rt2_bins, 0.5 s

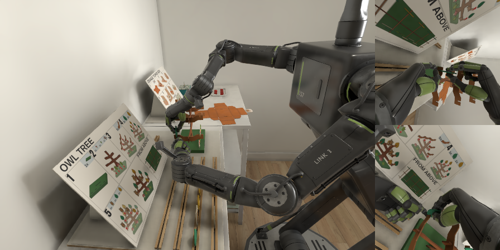R 552 -139 143, 8 -14 -99, 100 5 7, 0, tips 15 39 124, 23 53 125, 7 51 125, -10 43 56, -22 42 51. L 508 -111 120, -41 -88 25, -60 47 65, 0, tips 33 -78 95, 28 -111 121, 5 -40 64, -10 -37 58, -22 -37 55. Base. Camera 451 655 554, 6 -89 -44, -100 -3 -7

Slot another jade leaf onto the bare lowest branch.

0 128 128 122 132 127 131 255 128 128 128 128 128 128 128 128 128 128 128 128 128 128 128 128 129 129 128 128 128 255 128 128 128 128 129 128 128 128 128 128 128 128 128 128 128 128 128 128
